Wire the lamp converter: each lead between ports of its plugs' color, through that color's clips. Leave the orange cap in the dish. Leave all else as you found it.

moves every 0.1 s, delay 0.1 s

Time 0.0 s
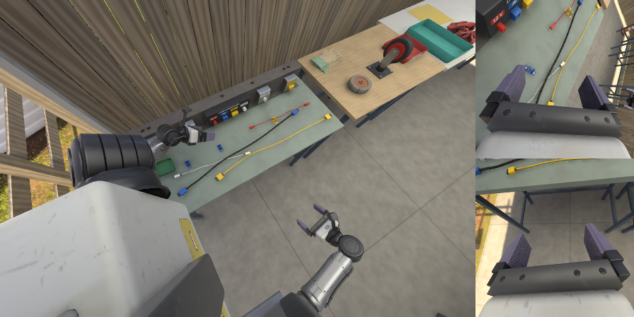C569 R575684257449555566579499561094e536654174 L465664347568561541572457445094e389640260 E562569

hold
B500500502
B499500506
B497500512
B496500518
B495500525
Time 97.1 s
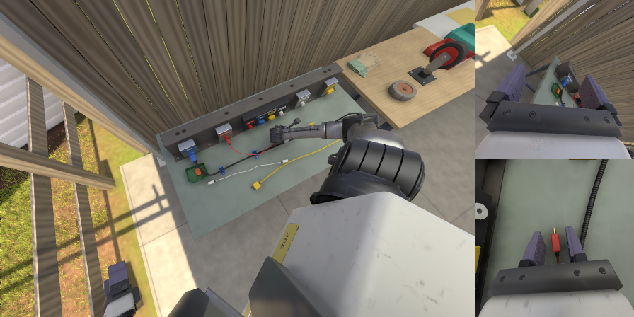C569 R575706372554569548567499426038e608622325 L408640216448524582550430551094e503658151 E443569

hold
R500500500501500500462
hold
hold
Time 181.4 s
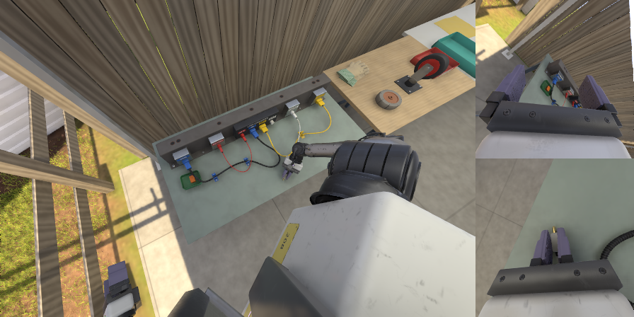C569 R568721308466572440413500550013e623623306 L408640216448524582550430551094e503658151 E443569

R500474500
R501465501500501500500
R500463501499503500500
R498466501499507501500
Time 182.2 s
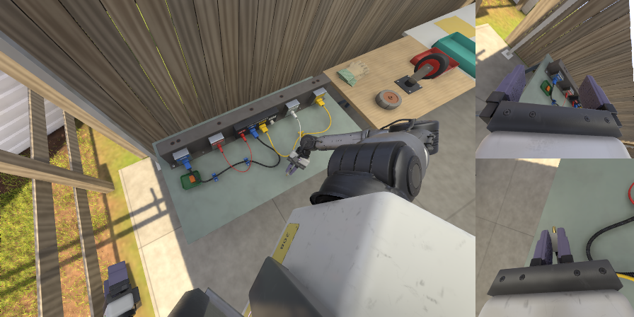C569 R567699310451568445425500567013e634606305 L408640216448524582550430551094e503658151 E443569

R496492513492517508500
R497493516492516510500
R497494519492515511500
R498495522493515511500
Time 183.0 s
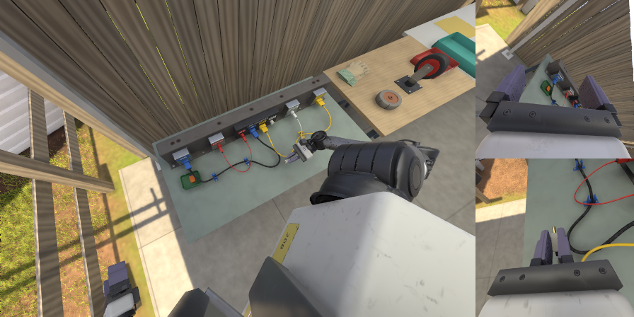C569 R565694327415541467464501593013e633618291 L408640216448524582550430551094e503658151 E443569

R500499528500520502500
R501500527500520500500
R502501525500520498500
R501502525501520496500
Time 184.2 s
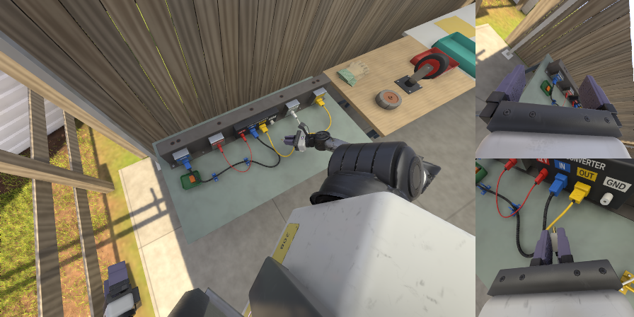C569 R566696356425556535543500590013e634618287 L408640216448524582550430551094e503658151 E443569

R500503522496519493500
R498503522495519494500
R498504523495518494500
R497508523496519495500
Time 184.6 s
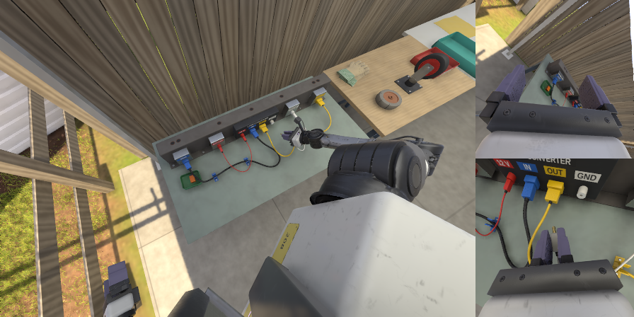C569 R566698366445566551568501573013e634610302 L408640216448524582550430551094e503658151 E443569

R496512524496519495500e483495539
R494518526496519496500e478507532
R492523528497517497500e474515526
R491522526498514498500
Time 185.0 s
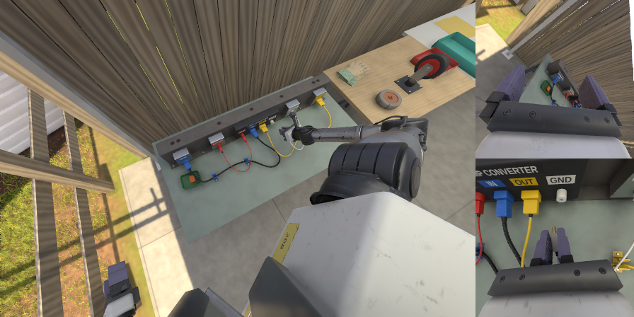C569 R564704375461571559583500555013e625612316 L408640216448524582550430551094e503658151 E443569

R491517522499509499500
R493509517499505500500
R494503512
R496500507500500500500
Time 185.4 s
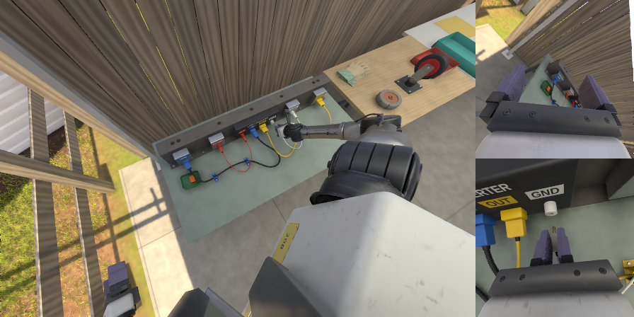C569 R561710384469572562589500545013e618616321 L408640216448524582550430551094e503658151 E443569

hold
hold
hold
hold
R498500503
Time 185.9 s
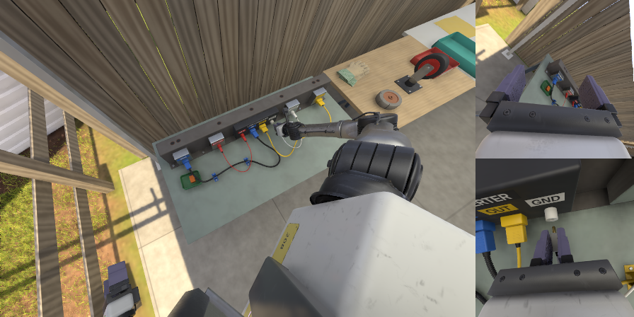C569 R560710385469572562589500545013e618617321 L408640216448524582550430551094e503658151 E443569

R496500507499501500500
R494499510
R493499511
R494500512
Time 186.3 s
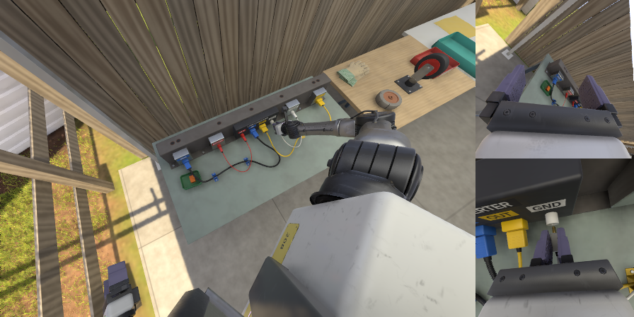C569 R558710388469573561590500544013e615616324 L408640216448524582550430551094e503658151 E443569

R493500515
R492500517
R491500518
R492499518
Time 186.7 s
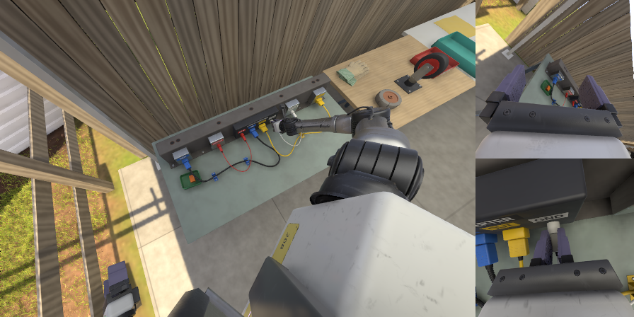C569 R557710391469574560589501545013e612615328 L408640216448524582550430552094e503658151 E443569

R492499517
R495499513
R497499507
R499499502
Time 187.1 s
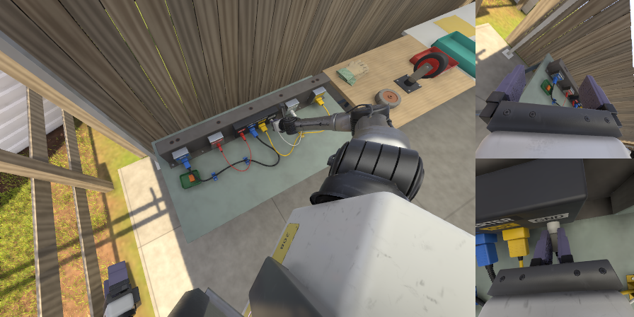C569 R557710391470574560589500545013e613615328 L408640216448524582550430552094e503658151 E443569

R501499498
R501499497
hold
hold
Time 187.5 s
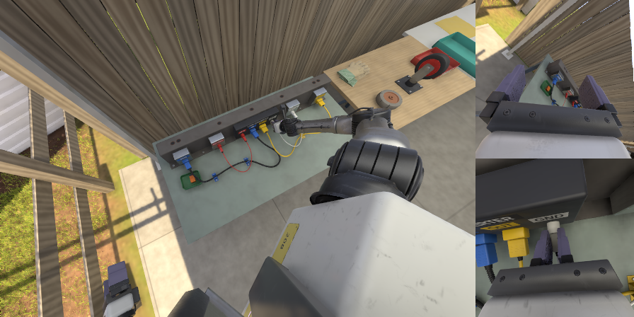C569 R557710390470573561590500544013e614616326 L408640216448524582550430551094e503658151 E443569

R501499498500500500521
R501499499
hold
R501499499
hold
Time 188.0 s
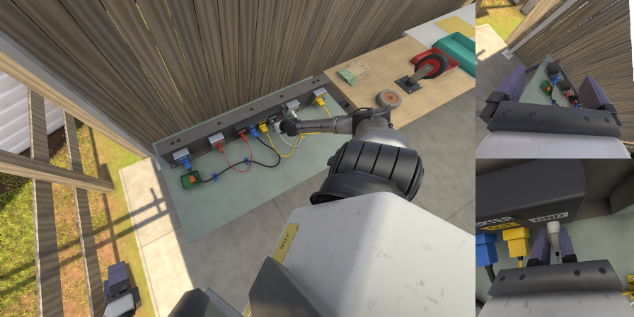C569 R557710390470573561590500544033e614616326 L408640216448524582550430551094e503658151 E443569

hold
hold
hold
R501491498
R502481495
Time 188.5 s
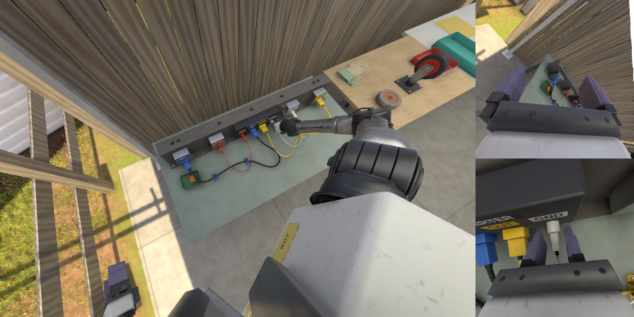C569 R557710390470573561590500544034e615615326 L408640216448524582550430551094e503658151 E443569

R502474489
R501474481500500500540
R498478469500499500540
R495483459500500500540e518489487
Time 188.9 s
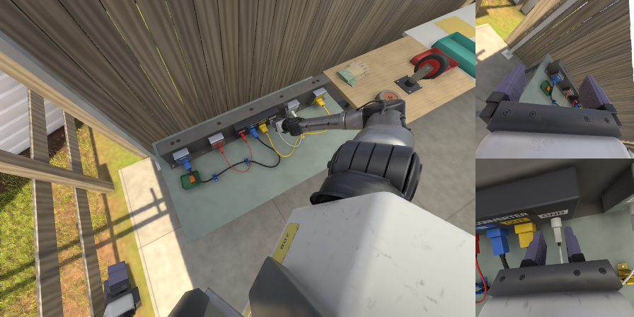C569 R558699384470573561590500544034e621605327 L408640216448524582550430551094e503658151 E443569

R492489450500500500540
R491492446500500500540
R490493445500500500537
R490493446
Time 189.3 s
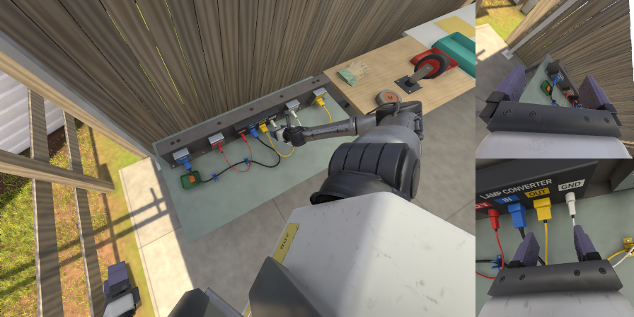C569 R555695363470573561589500545070e627605319 L408640216448524582550430551094e503658151 E443569

R490493445
R491493445
R491493446e509515468
R491494448
